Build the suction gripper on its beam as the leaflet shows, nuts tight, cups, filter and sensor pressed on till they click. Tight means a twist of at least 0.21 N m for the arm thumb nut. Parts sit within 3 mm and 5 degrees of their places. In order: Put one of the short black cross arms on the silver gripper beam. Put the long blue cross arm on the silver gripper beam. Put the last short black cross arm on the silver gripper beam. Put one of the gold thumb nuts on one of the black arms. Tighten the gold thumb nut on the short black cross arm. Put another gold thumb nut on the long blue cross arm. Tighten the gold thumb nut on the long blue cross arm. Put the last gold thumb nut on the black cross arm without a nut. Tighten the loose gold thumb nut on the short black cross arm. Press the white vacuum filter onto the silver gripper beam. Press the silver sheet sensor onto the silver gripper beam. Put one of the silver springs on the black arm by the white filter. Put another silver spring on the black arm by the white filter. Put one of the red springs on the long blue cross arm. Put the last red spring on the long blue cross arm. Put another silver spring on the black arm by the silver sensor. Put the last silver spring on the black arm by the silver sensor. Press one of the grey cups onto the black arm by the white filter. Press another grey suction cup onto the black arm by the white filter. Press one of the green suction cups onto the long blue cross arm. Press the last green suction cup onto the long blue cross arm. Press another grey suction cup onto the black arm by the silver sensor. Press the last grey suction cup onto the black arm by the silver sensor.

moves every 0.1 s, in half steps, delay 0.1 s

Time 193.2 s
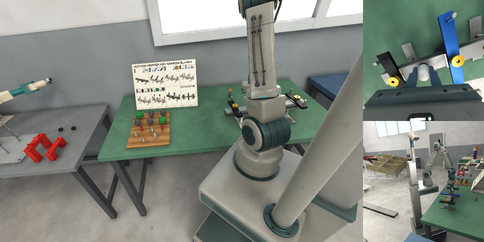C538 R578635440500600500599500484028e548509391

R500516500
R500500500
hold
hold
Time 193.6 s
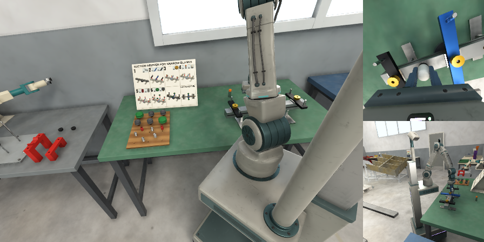C538 R578635440500600500599500484028e548509391

hold
hold
hold
R500498500
R500496500
hold
hold
hold
R500500500
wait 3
R500500500500500500516
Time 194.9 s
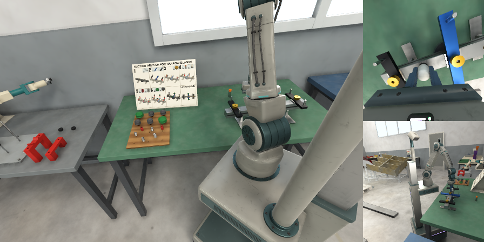C538 R578635440500600500599500484028e548509391

hold
hold
hold
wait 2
R500480500
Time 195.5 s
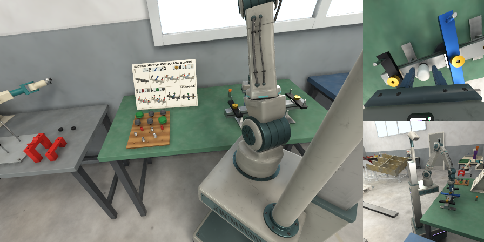C538 R578635440500600500599500484044e548509391

R500460500
R499442502
R496436512
R494446539
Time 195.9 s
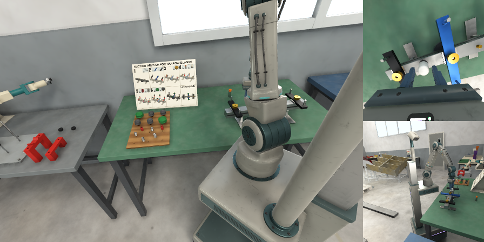C538 R578627441500600500599500484044e548507385

R488466568
R484488595
R480506611
R480518615
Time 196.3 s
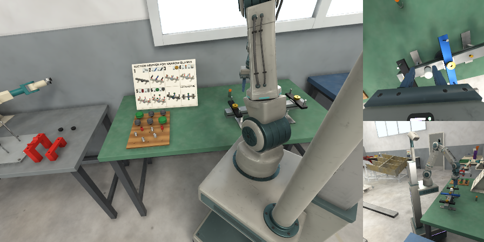C538 R576619454500600500599500484044e546509389

R480526615
R480528615
R480532615
R479536613
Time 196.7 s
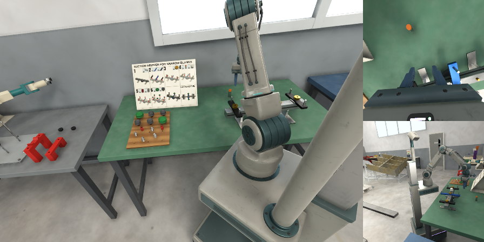C538 R572624479500600499599500484044e542521409

R483540606
R487544589
R490546569
R493540541
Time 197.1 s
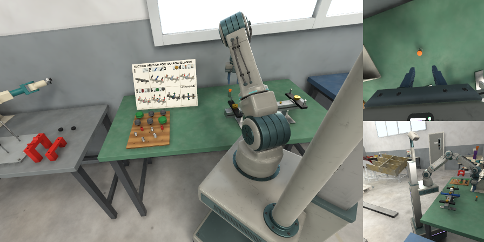C538 R568631499500600499599500484044e542538425

R496532521
R501518507
hold
R500500500
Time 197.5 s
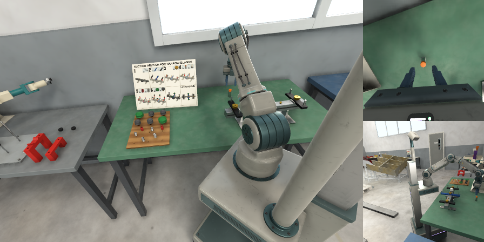C538 R567639507500600500599500484044e543545430

hold
hold
hold
R500510500500500500488
R498524499
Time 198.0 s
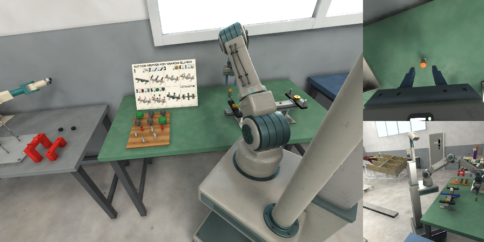C538 R567639507500600500599500484044e543545430

R498540499
R500548500
R500552500
R499548502
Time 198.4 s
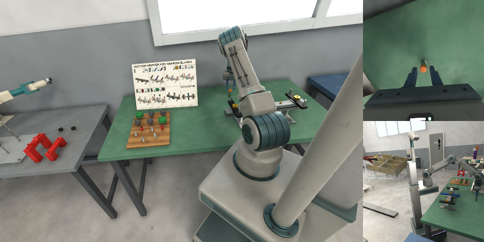C538 R567648507500600500599500484032e543549432

R498538499
R500526500
R501514498
hold
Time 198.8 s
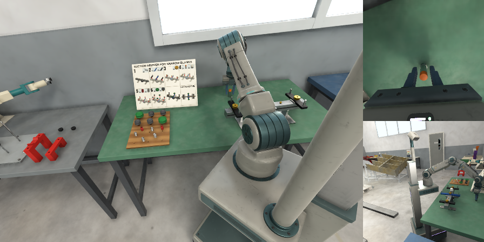C538 R567655507500600500599500484032e543553434

hold
hold
R499500502500500500468
hold
R500500500
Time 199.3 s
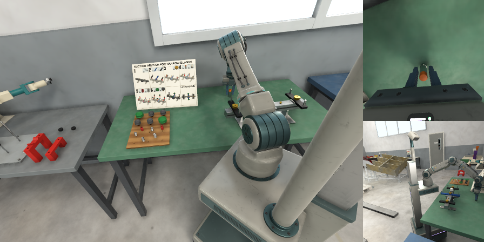C538 R567656507500600500599500484017e543553434

hold
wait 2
R501482498
R506462496e494482490
R526442488500498500500
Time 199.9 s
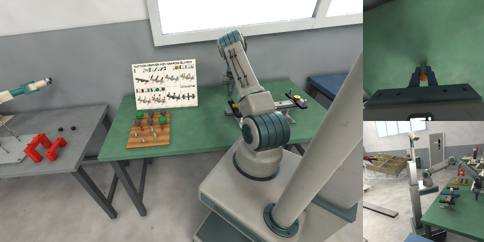C538 R567653507500600500599500484017e543552434

R549434478500494500500
R576436464500492500500
R592446450498492499500
R597458439498490499500
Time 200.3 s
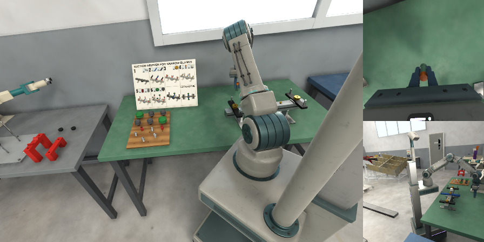C538 R579640501500600500599500489017e547543429

R595466431500488500500
R589472424500488500500
R584474417498488499500
R579476410498488499500
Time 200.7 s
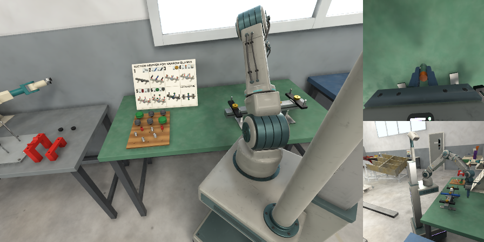C538 R599633486500600500600500497017e557533422

R571476403500488500500
R562478399500488500500
R554480397498490499500
R542484407498492499500
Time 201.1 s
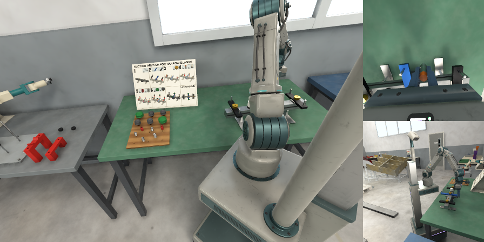C538 R613629465500600501600500506017e565522410

R530490421500494500500
R519500445
R511510465498498499500
R504510484
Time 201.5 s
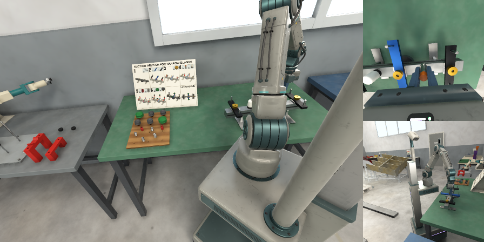C538 R619627450500600501600500510017e568516401

hold
hold
hold
hold
R501500498
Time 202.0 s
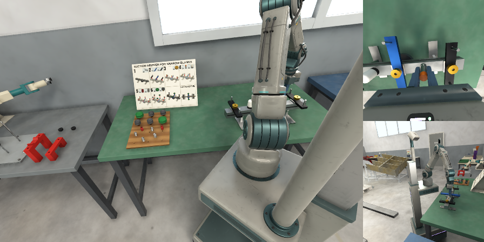C538 R620628448500600500599500511017e568516401

R502500492
R501500489
R501502489e496500500
R501504489
